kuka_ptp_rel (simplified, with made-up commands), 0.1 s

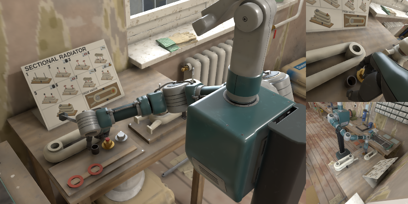R joints 64 -6 -86 62 28 -97 128, 600 122 53, 16 10 -98, 56 -83 0, 35, tips 15 12 124, 15 81 126, 6 44 74, -10 40 66, -21 39 60. Torso joints 732. Base. Camera -291 550 941, 62 -52 -59, -65 -76 -1

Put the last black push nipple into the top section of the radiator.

PTP_REL {A1 -0.63, A2 -0.07, A3 -0.21, A4 -0.76, A5 -0.47, A6 0.85, A7 0.06}
GRIP(35.1)
